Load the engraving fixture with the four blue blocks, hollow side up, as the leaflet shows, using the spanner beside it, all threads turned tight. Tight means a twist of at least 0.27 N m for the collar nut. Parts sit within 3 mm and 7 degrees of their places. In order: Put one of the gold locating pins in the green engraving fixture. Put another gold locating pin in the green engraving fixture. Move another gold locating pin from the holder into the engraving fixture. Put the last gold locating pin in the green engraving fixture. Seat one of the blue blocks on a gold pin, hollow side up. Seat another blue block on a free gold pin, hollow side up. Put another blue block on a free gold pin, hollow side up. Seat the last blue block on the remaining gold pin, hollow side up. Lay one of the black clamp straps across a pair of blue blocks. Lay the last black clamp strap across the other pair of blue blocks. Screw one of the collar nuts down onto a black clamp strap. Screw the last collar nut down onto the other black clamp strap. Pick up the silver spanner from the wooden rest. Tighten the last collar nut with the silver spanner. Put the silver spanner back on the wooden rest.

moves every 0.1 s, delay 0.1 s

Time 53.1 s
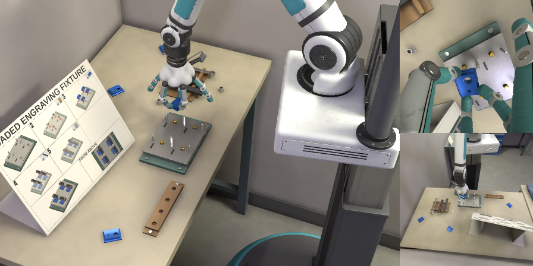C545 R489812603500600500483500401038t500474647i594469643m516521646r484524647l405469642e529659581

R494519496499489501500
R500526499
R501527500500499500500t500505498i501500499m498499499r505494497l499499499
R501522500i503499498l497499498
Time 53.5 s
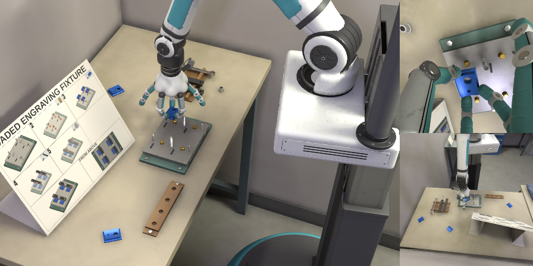C545 R486821601500600499500499400038t500474647i594469643m516521646r484524647l406470643e524664581

R500516500i504499497l496498498
R502508500i504499497l496499498
R502502500
hold
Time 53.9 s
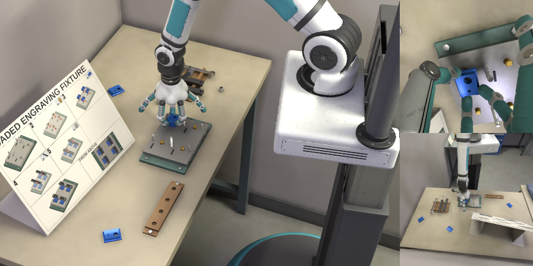C545 R486827601500600499500499400038t500474647i597468641m516521646r484524647l402468641e520670583

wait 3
R501499501
Ri501500500r504494497l499499499
hold
hold
R501500501500500501500
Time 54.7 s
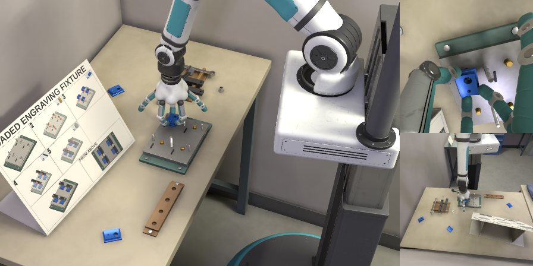C545 R486827601500600499500499400038t500474647i599468640m516521646r484524647l401468640e520670583

R501501502499498502500
R502503502
R502504501
R501504500
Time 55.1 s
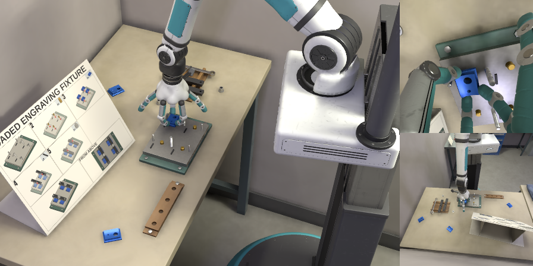C545 R486828602498600498502498400038t500474647i599468640m516521646r484524647l401467639e520671585

R501504500
R501505500
R501504500
R501503500
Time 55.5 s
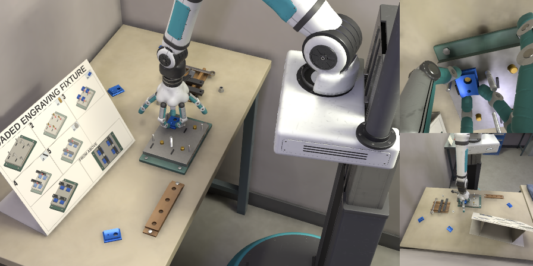C545 R486831602498600498502498400038t500474647i599468640m516521646r484524647l401467639e519673585

hold
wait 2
R501499500t500503499m498499500r503495498
R501498500t500501500m499500500r501498500
Rt500499500m500501500r500501500
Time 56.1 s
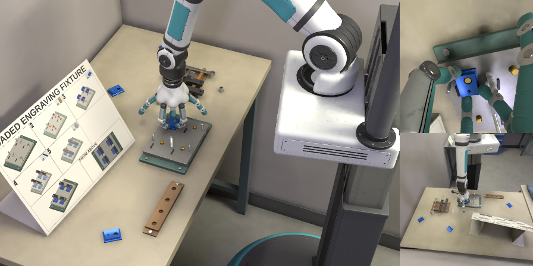C545 R486831602498600498502499400038t500474647i599468640m516521646r484524647l401467639e519673585

Rm501501500r500501500
Rt500499500r500501500
R500498500t500499500m501501500r499501500
R500497500t500497500m502503500r498502500
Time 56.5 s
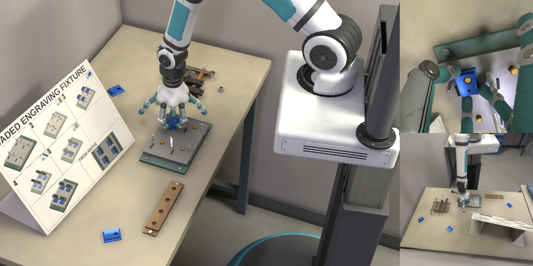C545 R486831602498600498502498400041t500472647i599468640m517522646r483525647l401467639e519673585

R501496500t500495500i504499497m503504500r497503500l496499497
R502495500i509497494r498501499l491497494
R501494500i510496492l490497492
R501491500i509497493l492497493
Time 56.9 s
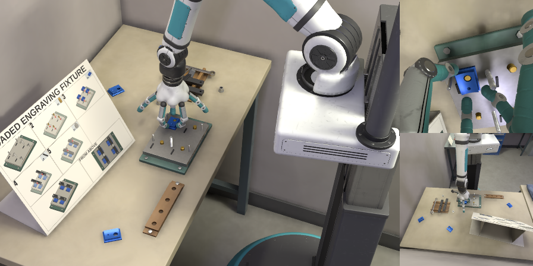C545 R486829602498600499502499400049t500468647i606466636m519526646r481527647l394465635e520672585

R501488500l496499496
R501489500
R501492499i503499497l495499495
hold
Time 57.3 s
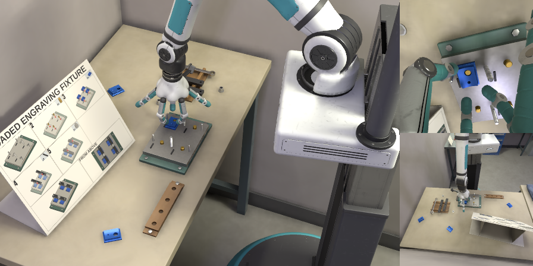C545 R486825602498600499502499400050t500467647i611464631m519526647r481527647l392465634e522669584

R501498500
Ri502499498
Ri503499497
R500499501t500499499m500501500r499501500
R496498503500501500500t500496499i501500499m502504500r497503500
R492496505500503500500i501500499
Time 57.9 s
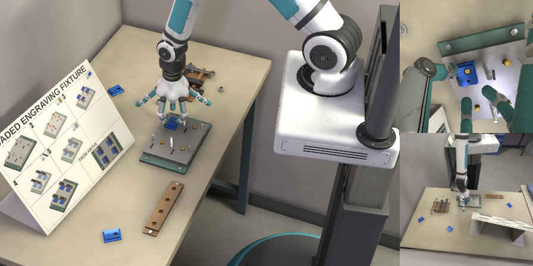C545 R486825602498600498502499400050t500467647i612464630m520527647r481527647l392465634e522668584

R484492510500506500500t500497500r498502500
R475488515500508500500i502499498m501501500
R466486520500511499500
R461484523501512499500
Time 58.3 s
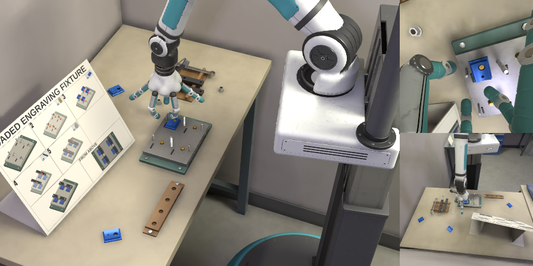C545 R478822606498600499494499400057t500464646i611464631m521530647r478530647l392465634e522669584

R464485522501512500500i501500499
R471487518501510500500
R481491513500507500500
R488493507500504500500
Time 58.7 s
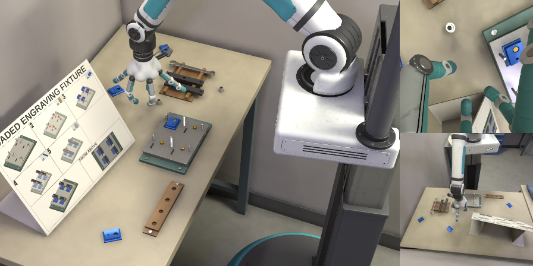C545 R463816615499600500477500403057t500463646i612464630m522530647r478530647l392465634e519673585

R495497503i502499498
hold
hold
Ri501500499
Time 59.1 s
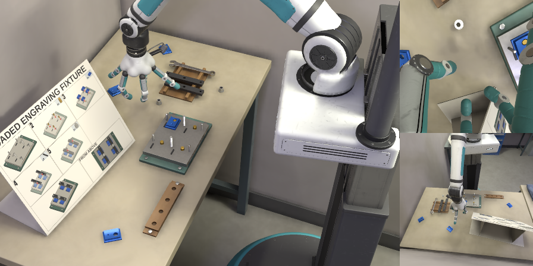C545 R460814617500600500473500404058t500463646i612464630m522530647r478530647l392465634e518674586

B500499500
B501490500
B501476500
B502465500
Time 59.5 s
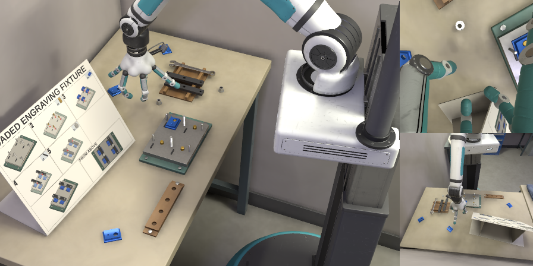C545 R460814619500600500474500404058t500463646i612464630m522530647r478530647l392465634e519674587

Ri502499498 B502463500
R501499502 B502471500
hold
Ri500500499
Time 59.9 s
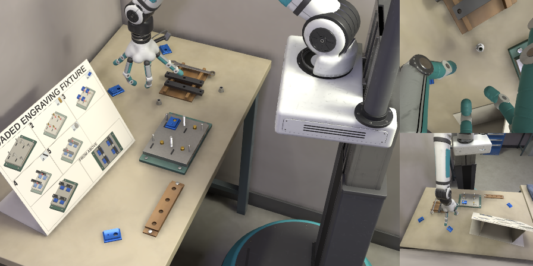C545 R462815635499600499474499404058t500463646i613463629m522530647r478530647l392465634e521674601

hold
hold
Ri503499497
Ri504499496
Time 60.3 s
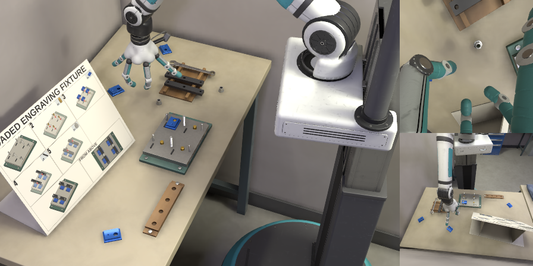C545 R461814632500600500474500404058t500463646i609465633m522530647r478530647l392465634e520674601

Ri504499496
Ri504499496
hold
hold
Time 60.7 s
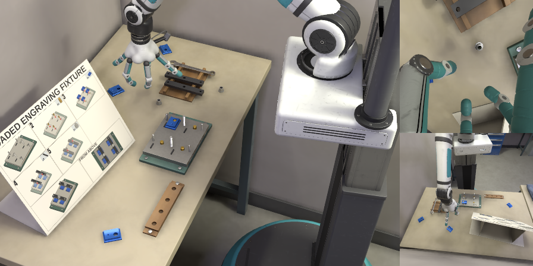C545 R462814633500600500474500404058t500463646i610464632m522530647r478530647l392465634e521674601

R496501503500501500500
R490505506500503500500
R480510512500507500500
R471514517500510500500
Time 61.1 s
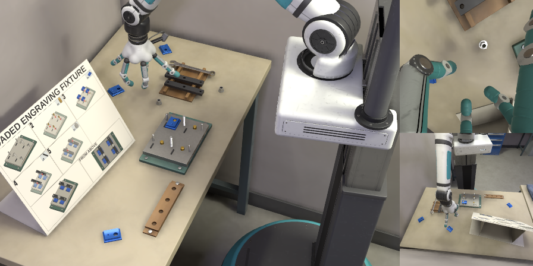C545 R459816634500600500472500404058t500463646i611464631m522530647r478530647l392465634e519677602

R464518521500511500500
R461520523500512500500
R463521522500512500500
R469521519501510501500
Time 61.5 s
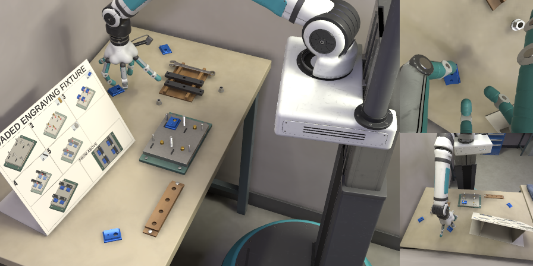C545 R442824644501600499454500411058t500463646i611464631m522530647r478530647l392465634e513695606

R481517511501506501500
R493511504
R499505500
hold
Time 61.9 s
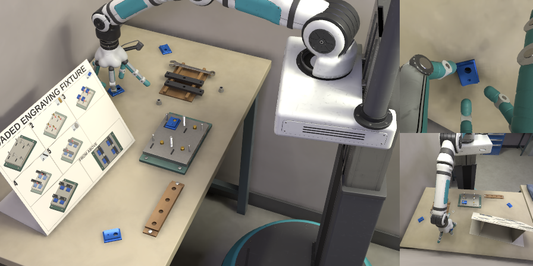C545 R435831648501600500448500415058t500463646i611464631m522530647r478530647l392465634e510712607

hold
hold
R502502500
R503505501500500501500
R502509501
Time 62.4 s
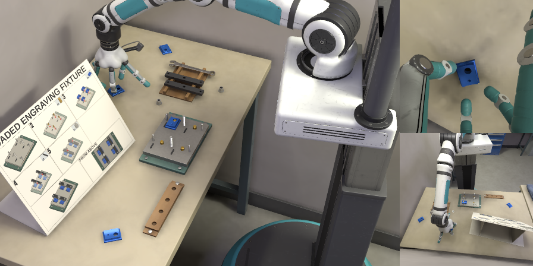C545 R435832648500600500448500415058t500463646i611464631m522530647r478530647l392465634e510713607

R502511500
R502511499
R501508500
hold
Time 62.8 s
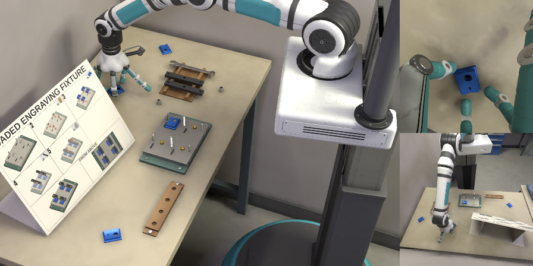C545 R436837649500600500448500415058t500463646i611464631m522530647r478530647l392465634e510716608

hold
hold
R501499499
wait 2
R501499499
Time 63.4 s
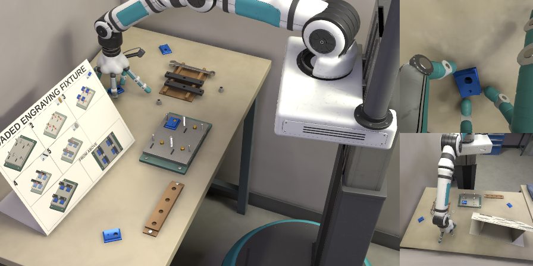C545 R436838648500600500448500415058t500463646i611464631m522530647r478530647l392465634e510718608

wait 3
Rt500503500i502499498m498497500r502497500
Rt500504500m497496500r503496500
Rt500504500m497496500r503496500
Rt500504500m497496500r503496500
Rt500504500m497496500r503496500
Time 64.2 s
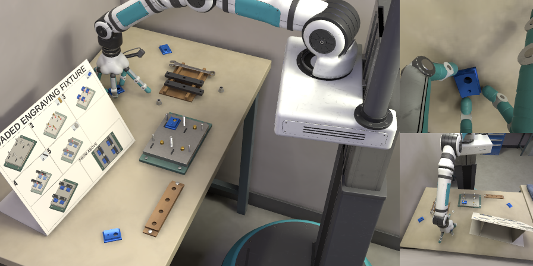C545 R436838648500600500448500415050t500467646i611464631m519527647r480527647l392465634e510718608

Rt500504500m497496500r503496500
Rt500504500m497496500r503496500
Rt500499500m497496500r501500500
Rt500502499m499498499r502498499
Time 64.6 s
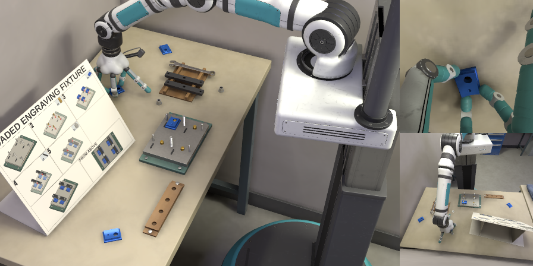C545 R436838648499600500448500415041t500471647i611464631m516523647r483523647l392465634e510718608

Rt500506497i499500501m497496497r503496497l498499498
Rt500506498i496501504r503496498l501500501
Ri494502505r503496498l503501503
Ri494502505l504501503
Ri495502504m497497499
Ri495502504l503501502
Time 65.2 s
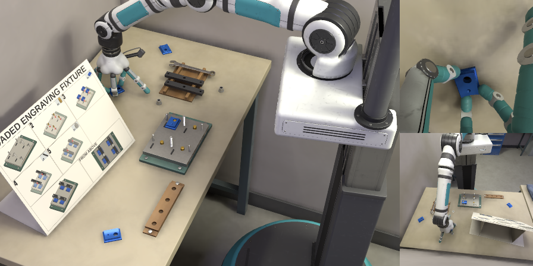C545 R436838648499600500448500415039t500472646i606465635m516521646r484522646l395466636e510718608

R501497500l503501502
R501494500i497501502l504501502
R504489496i499500501l504501502
R509483489500498500500l504501502
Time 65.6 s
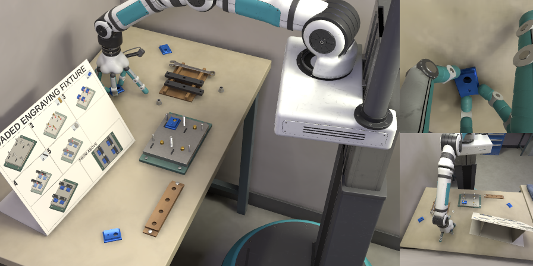C545 R436837648500600500448500415039t500472646i601467639m516521646r484522646l399467639e510717608

R516481479500496500500i499500500l505502503
R524484469500494500500i500500499l505502503
R529487462500492500500
R533486457500491500500i497501502m497498498r504496498
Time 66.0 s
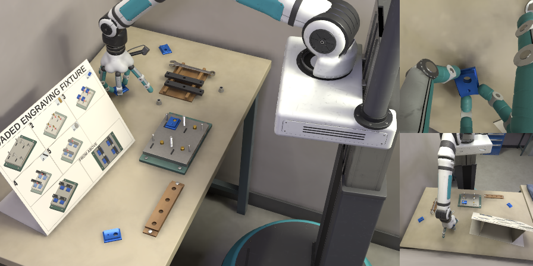C545 R442831640499600500453500412039t500472646i599468640m516521646r484522646l405469642e511700605

R535485453500490500500t500505498i494502504
R537485451500490499500
R538486450499490499500
R537486451499490499500
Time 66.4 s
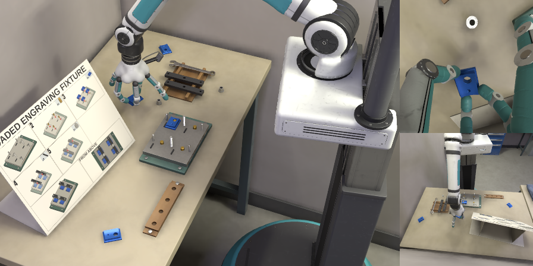C545 R456825620499600501466500406039t500472646i596469642m516521646r484522646l407470643e514681596

R537485452500490499500m496498499
R537485452500490500500
R537485452499490500500
R537485452499490499500
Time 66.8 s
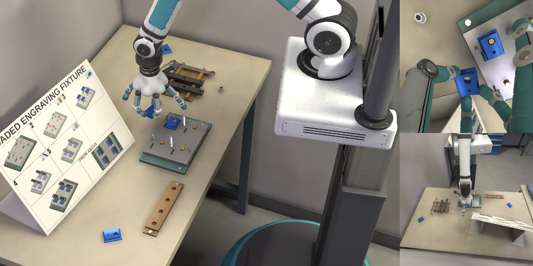C545 R472819599499600501480501402039t500472646i594469643m515521646r484522646l407470643e519666585

R537486452499490499500
R535488455499490500500
R531492460500492500500
R520506475500495500500
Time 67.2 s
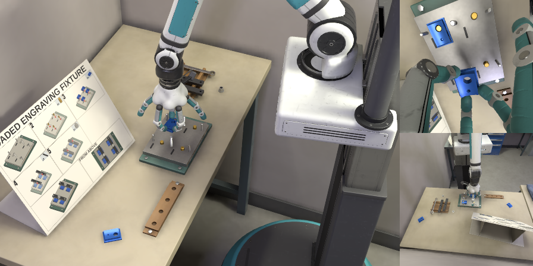C545 R485814580499600500494500400038t500472646i594469643m515521646r484522646l407470643e526656573

R509520490
R502528499
R500528501
R501523501
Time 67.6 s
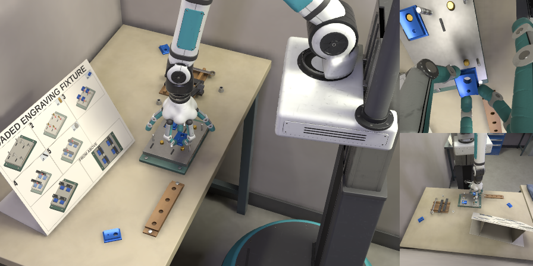C545 R492820571499600500500500400038t500472646i594469643m515521646r484522646l407470643e522660569

R502516501
R502508501
hold
hold
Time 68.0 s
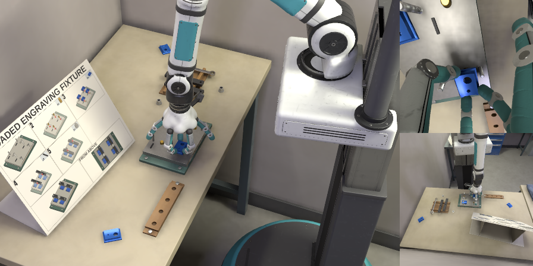C545 R492828571499600500500500400038t500472646i594469643m515521646r484522646l407470643e517666570

hold
Rm496499499
hold
R501499502
hold
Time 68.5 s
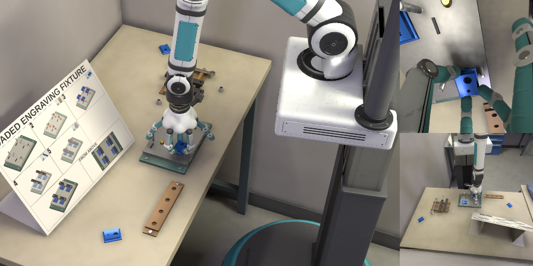C545 R492828571499600500500500400039t500472646i594469643m515522646r484523646l407470643e517666570

hold
hold
R501499501499499500500
R501501502498497499500
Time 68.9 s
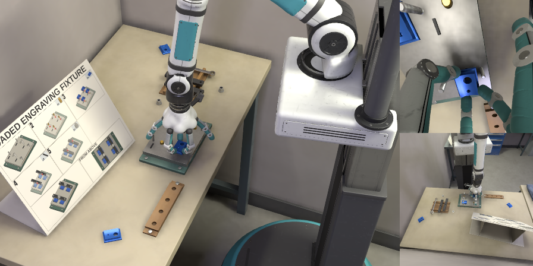C545 R492828571499600500500500400039t500472646i594469643m515522646r484523646l407470643e517666570

R502502502498497499500
R502503502499498500500
R502504501
R501504501
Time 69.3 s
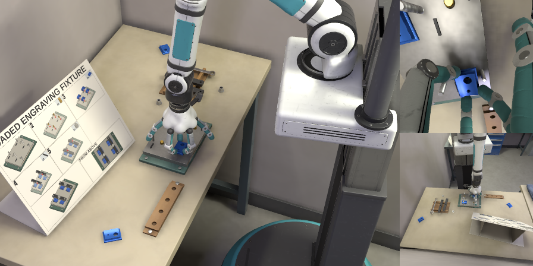C545 R492829572500600498504498400039t500472646i594469643m515522646r484523646l407470643e516667571

R501504501
R501503501
R501502500
hold
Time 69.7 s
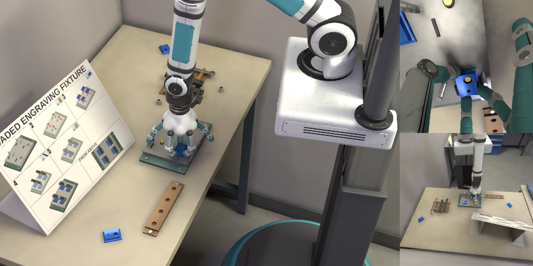C545 R492831572500600498504498400039t500472646i594469643m515522646r484523646l407470643e515669571

hold
R501499501
hold
Rt500502499m499499499r503498499
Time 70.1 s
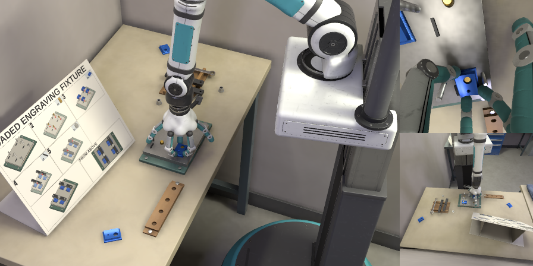C545 R492831572500600498504498400039t500472646i594469643m515522646r484523646l407470643e515669571

Rt500499500m500499500r500499500
R501498501m500501500r500501500
Rt500499500m500501500r499501500
Rt500499500m501502500
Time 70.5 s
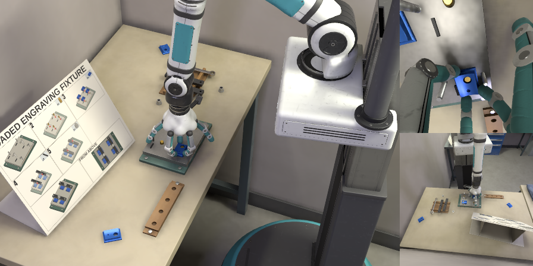C545 R492831572500600498504498400040t500471646i594469643m515522647r483523647l407470643e515669571

Rm501502500r499501500
R501498501t500495500i504499497m504505500r497504500l495498497
R501497501t500493500i511496493m506507500r496506500l488496493
R501493501i513496491r496505500l486495491
R501488500i512496491l488496491
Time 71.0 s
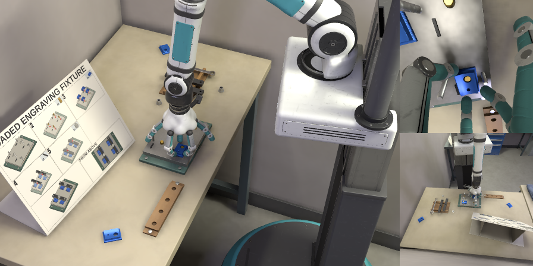C545 R492830572500600498504498400050t500467646i598468641m518527646r481527647l402468641e515668571

R501480500
R501470500i504499497
R495471490500504500500l496499497
R485484474500510499500i504499497l494498494
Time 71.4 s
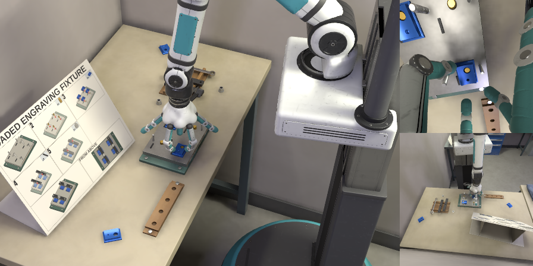C545 R492822572500600498504498400058t500464646i607465635m522530647r478530647l393465634e521661571

R476497460500515499500i504499496l496499496
R471504451500518500500i504499496l497499497
R470506448500520500500
R471507448500520500500
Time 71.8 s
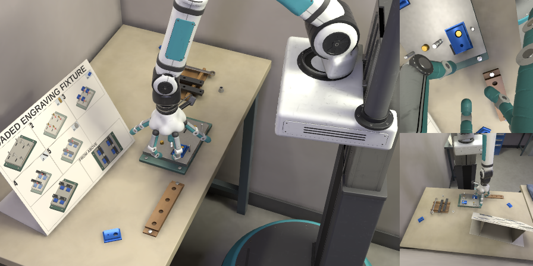C545 R482819556500600499483499401058t500463646i609465632m522530647r478530647l388464630e520662560

R471507449500520500500
R470507449499520500500
R470506449499520500500
R470506449500520500500
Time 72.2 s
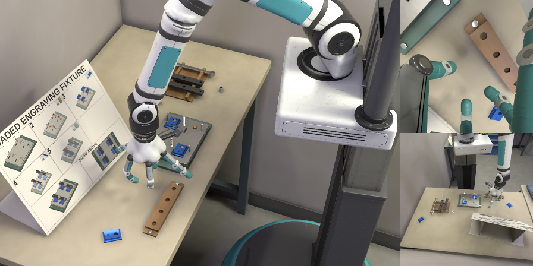C545 R471822536500600500458500409058t500463646i610465632m522530647r478530647l387463629e516670546

R470507449500520500500
R471507449500519501500
R473507453500518501500
R477509459499516501500
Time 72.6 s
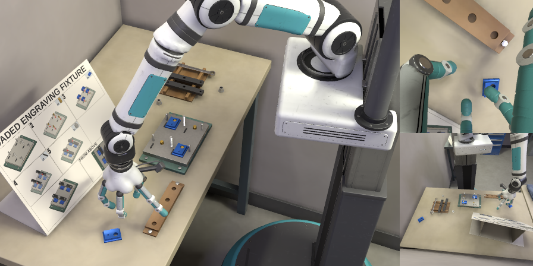C545 R455826511501600500431501428058t500463646i610465632m522530647r478530647l387463629e513682534

R484510472499511500500
R493510488499505500500
R500507499
R502502502
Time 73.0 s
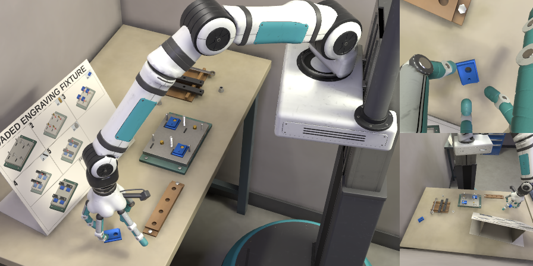C545 R448830498501600500420501441058t500463646i610465632m522530647r478530647l387463629e511693528

hold
hold
hold
R501502500500500501500
R501505500501501501500
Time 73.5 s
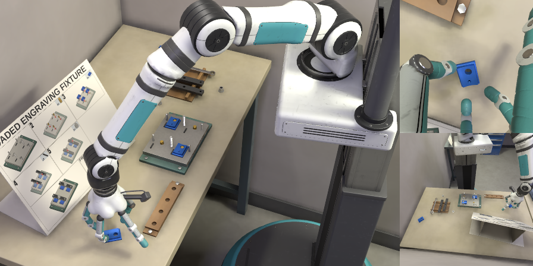C545 R448831498501600499420500440058t500463646i610465632m522530647r478530647l387463629e511694529

R501509500
R501512501
R501511501
R501508501
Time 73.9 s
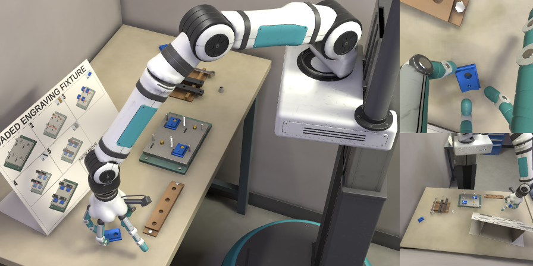C545 R448835498500600500419500441058t500463646i610465632m522530647r478530647l387463629e510697528

R501505501
hold
hold
hold
